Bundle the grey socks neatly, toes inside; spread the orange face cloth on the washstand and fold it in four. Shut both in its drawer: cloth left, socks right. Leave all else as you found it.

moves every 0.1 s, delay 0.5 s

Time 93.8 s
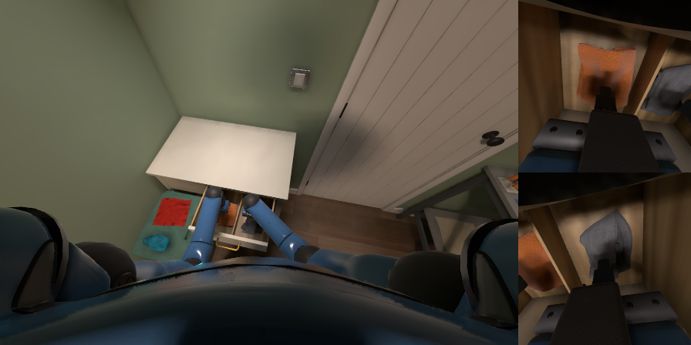C558 R491733320500600500598500480000e539650261 L450732328500600500598500481000e446653251 E501558

R500487500 L500519500500501500500
R500460500
R500449499 L500485499
R501447500499500500500 L500462499
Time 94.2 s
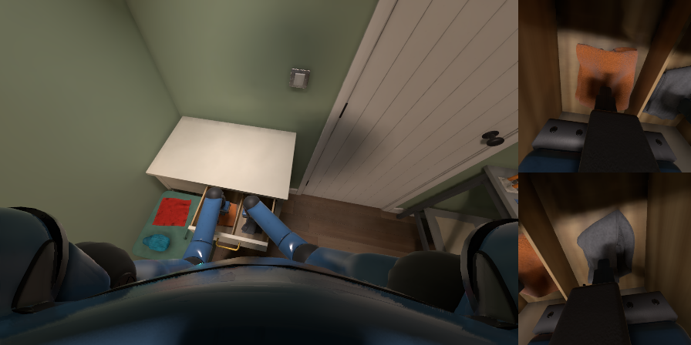C558 R491741320500600500598500480000e537649265 L449737328500600500598500481000e446652253 E501558

R500446500 L500452499
R500445500 L500450500
R501445500 L500449500
R504446499 L501447500
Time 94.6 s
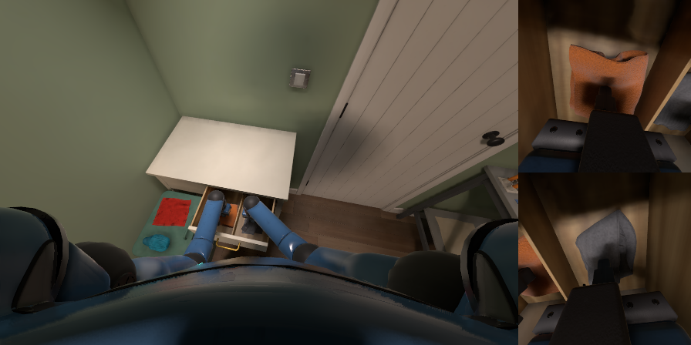C558 R491729320500600500598500480000e540650260 L449740328500600500598500480000e446652254 E501558

R510452496 L501446500
R520461493500500500500 L500445500
R532473490502500501500 L500444500
R543484486503500502500 L501451500
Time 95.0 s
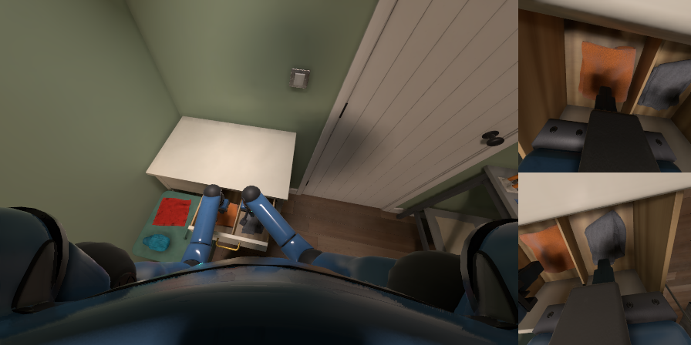C558 R491709320500600500598500480000e542651259 L449721328500600500598500480000e446653249 E501558

R550491483503500502500 L501472500
R554495482503500501500
R555496482502500499500
R555496482501500498500
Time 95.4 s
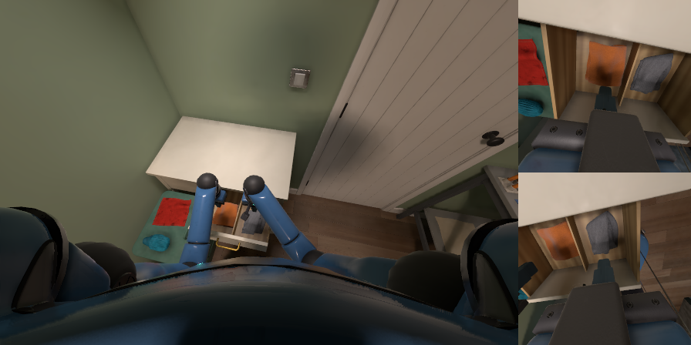C558 R499689318498600501598502480000e546652255 L449695328500600500598500480000e447653250 E501558

R555496481501500498500
R548496483
R528498490500500498500
hold
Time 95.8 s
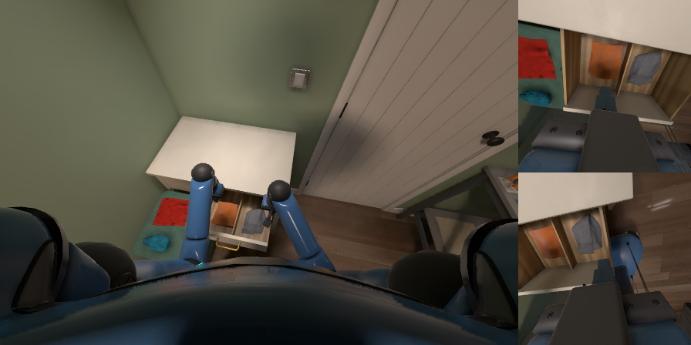C558 R522686311496600506598505481000e556653239 L449688329500600500598500480000e446652252 E501558

hold
hold
R500499500
hold
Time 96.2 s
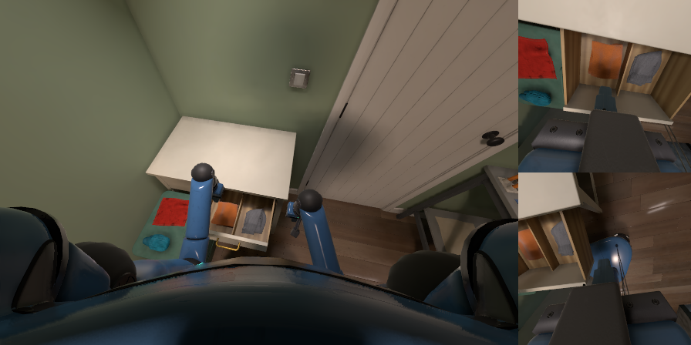C558 R540684305497600507598504481000e557651227 L449688329500600500598500480000e446652252 E501558

hold
L500499500
hold
hold
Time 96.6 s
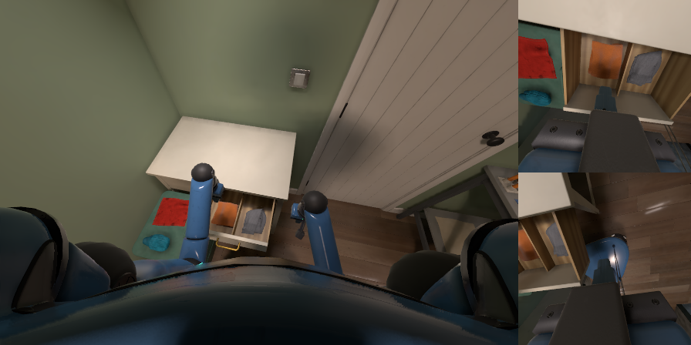C558 R541684305498600506598503481000e558651227 L450688328500600500598500480000e447652252 E501558

L502502480501500500500
L504504459503500500500
L504504450504499499500
L504503450503499499500
L504504450503500499500
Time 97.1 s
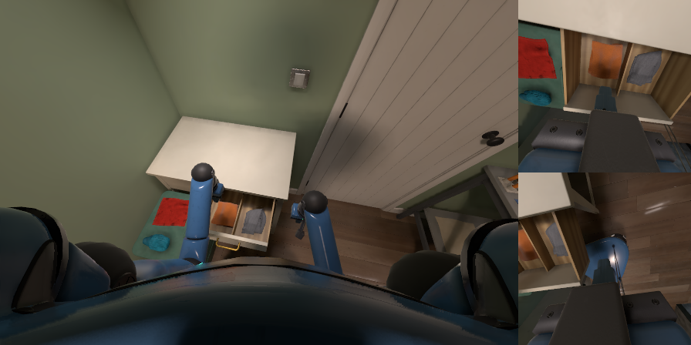C558 R541684305498600506598503481000e558651227 L449688329500600500598500480000e446652252 E501558

L504505452503500499500
L504508456503500499500
L503512461503500499500
L501519468503500499500
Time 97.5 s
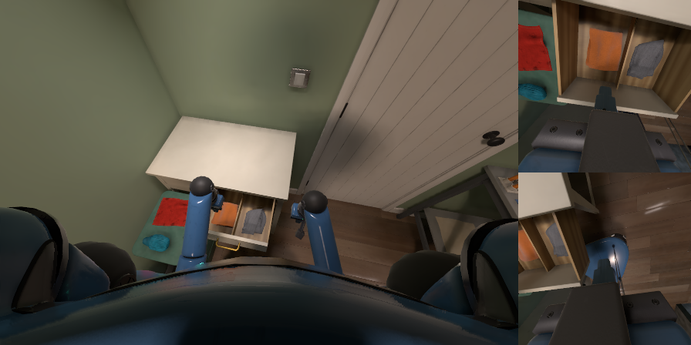C558 R541684305498600506598503481000e558651227 L451689312501600504598500481000e445651229 E501558

L500526475
L499533482502500500500
L499537488503500499500
L499534495504500499500
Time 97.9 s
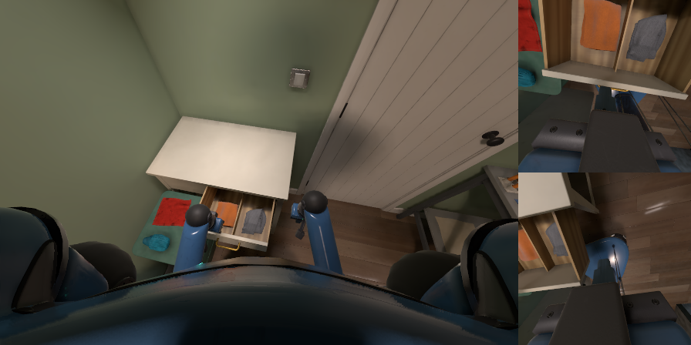C558 R541684305498600506598503481000e558651227 L453692292502600509598500481000e440643205 E501558

L500528502505500499500
L503516513508500498500
L505505524511500498500
L507500532514500497500
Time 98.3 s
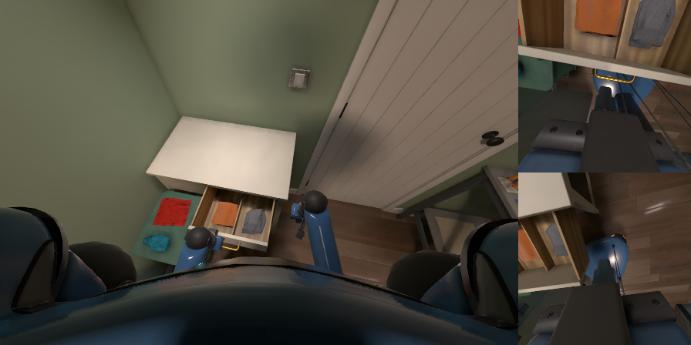C558 R541684305498600506598503481000e558651227 L453705282502599513598500481000e436638196 E501558

L508499538515500497500
L510499546517500496500
L511498551517500496500
L511498552517500497500
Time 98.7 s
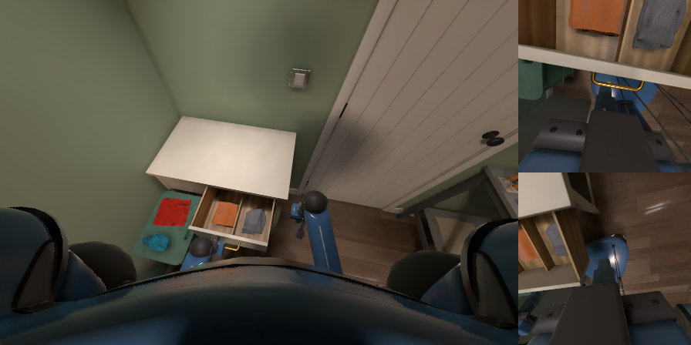C558 R541684305498600506598503481000e558651227 L454715285504597523598500481000e437638196 E501558

L511498552516500497500
L511498551514500497500
L510497549512500498500
L509497545509500498500
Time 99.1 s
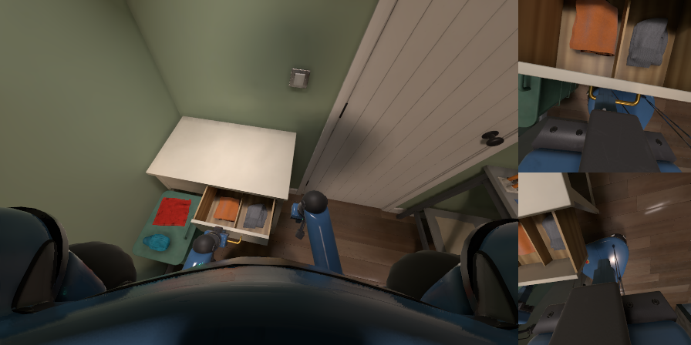C558 R541684305498600506598503481000e558651227 L458715305509588546598500481000e438641202 E501558

L508498540507500498500
L507498532505500499500
L505499525503500500500
L504499520
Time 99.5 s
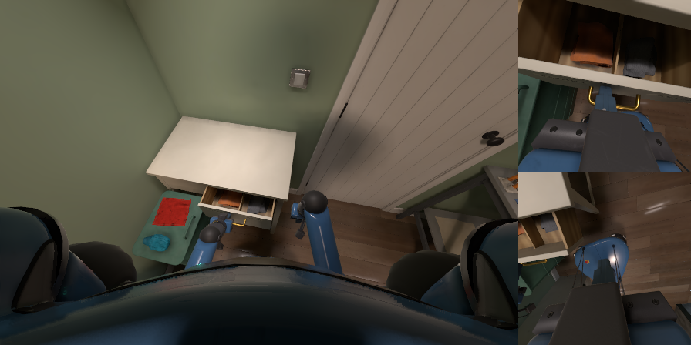C558 R541684305498600506598503481000e558651227 L462715326512576563598500481000e440647214 E501558

L503499516
L502499509
hold
hold
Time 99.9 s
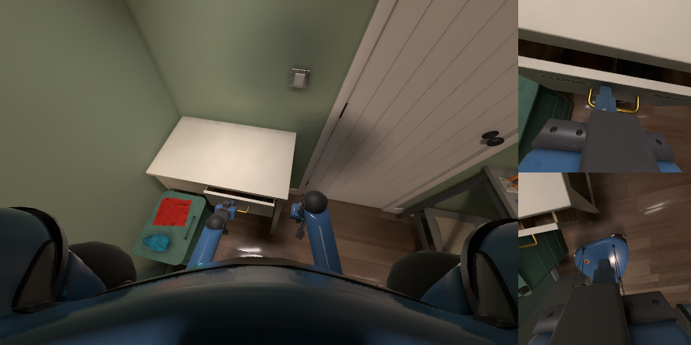C558 R541684305498600506598503481000e558651227 L464715339513571569598500481000e442650224 E501558

hold
L500500501
L501500502
L501500504
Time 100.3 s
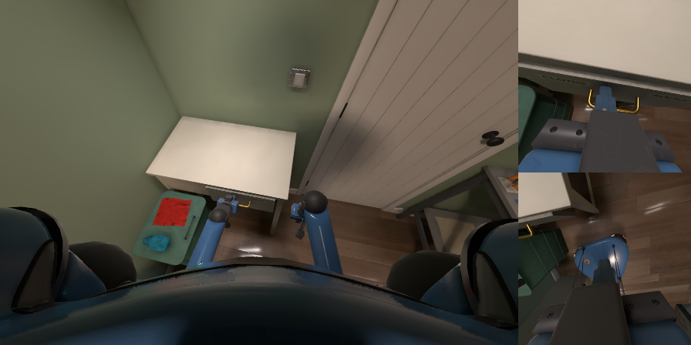C558 R541684305498600506598503481000e558651227 L465715344513571569598500481000e443651228 E501558

L501500505
L501500505
L501500505
L501500504
L501500504
L501500505
L501500507
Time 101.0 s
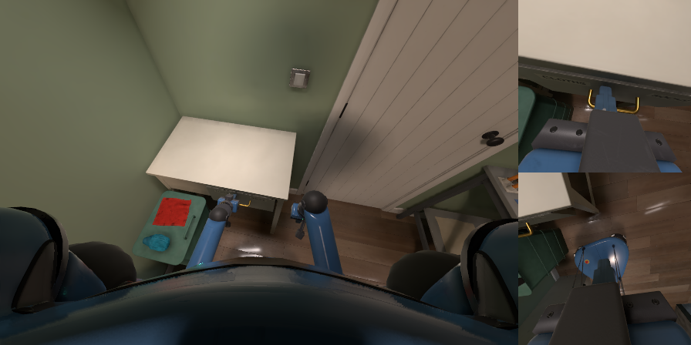C558 R541684305498600506598503481000e558651227 L466715346513571569598500481000e443651229 E501558

L502500508
L500500501
hold
hold
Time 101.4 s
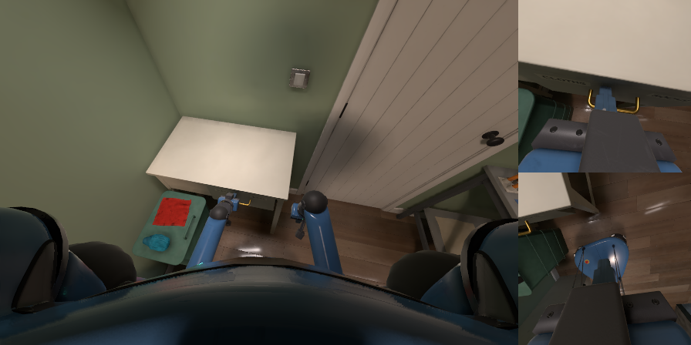C558 R541684305498600507598503481000e558651227 L466715347513571569598500481000e443652231 E501558

hold
hold
hold
R500500501500500500540 L495486487498500500540
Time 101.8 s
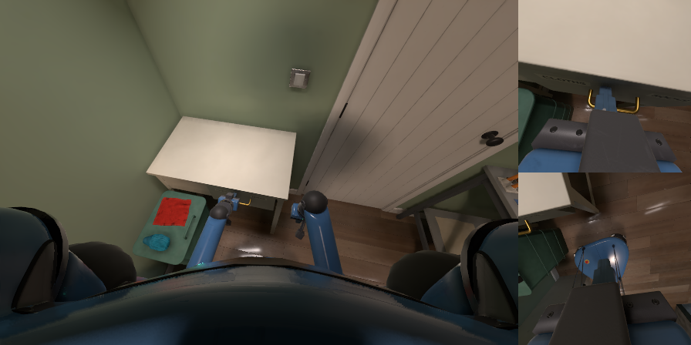C558 R541684305498600506598503481000e558651227 L466715347513571569598500481000e443651230 E501558

R500500501500500500540 L489471473495500501540
R500500500500500500540 L482468465489500502540
R500499499500500500540 L476469465484500503540
R500499499500500500540 L473469466480501504540
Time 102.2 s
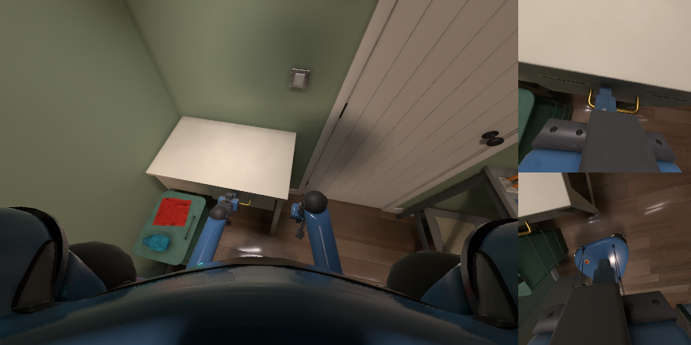C558 R541684305498600506598503481000e558651227 L466715347513571569598500481000e443652231 E501558

R500500500500500500540 L473472468479501504540
R500501501500500500540 L482483480486500503540
R500500501500500500540 L494495492494500501540
R500499500500500500539
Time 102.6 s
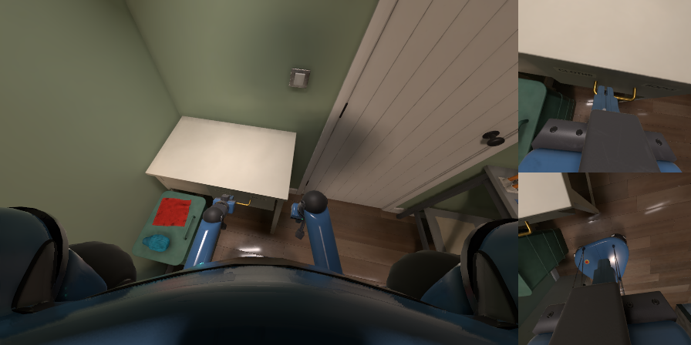C558 R541684305498600506598503481005e558651227 L460703336512578561598500481018e443649220 E501558

hold
R500500499
hold
L499501500
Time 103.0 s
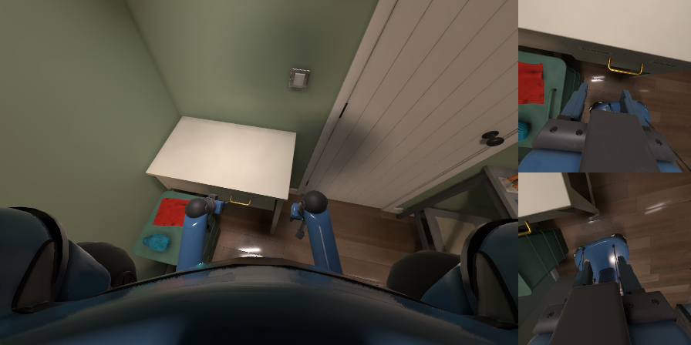C558 R541684305498600506598503481070e558651227 L451693325509590542598500480082e446649221 E501558

hold
hold
L500500499
hold
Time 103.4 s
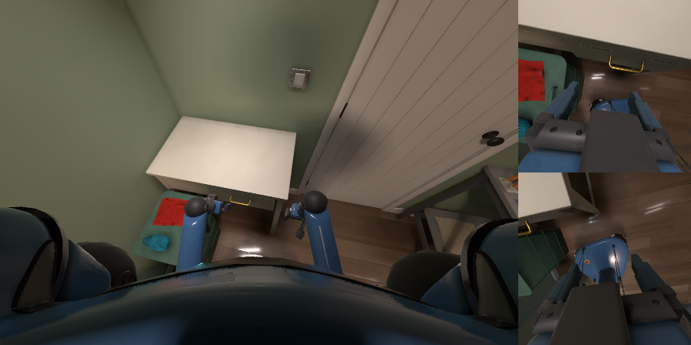C558 R541684305498600506598503481094e558651227 L452693325509591542598499480094e446650221 E501558

hold
hold
hold
hold
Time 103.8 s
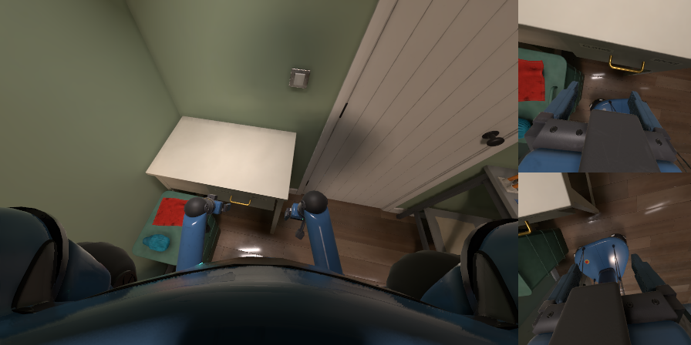C558 R541684305498600506598503481094e558651227 L451694325509591541598499480094e446650221 E501558

hold
hold
hold
hold
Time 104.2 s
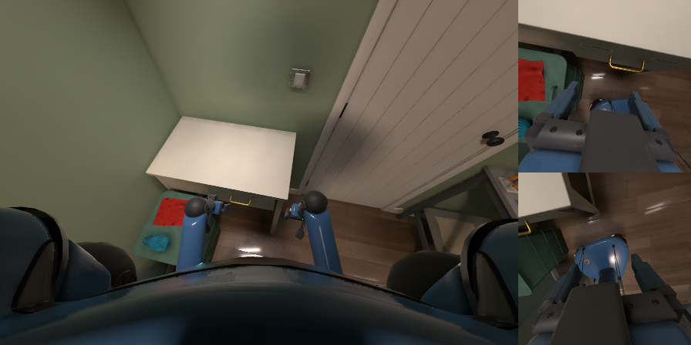C558 R541684305498600506598503481094e558651227 L451694325509591541598499480094e446649221 E501558

hold
hold
hold
hold
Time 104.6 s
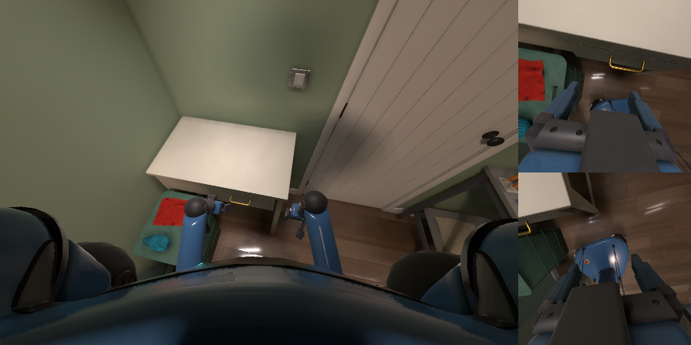C558 R541684305498600506598503481094e558651227 L451694325509591541598499480094e446650221 E501558

done
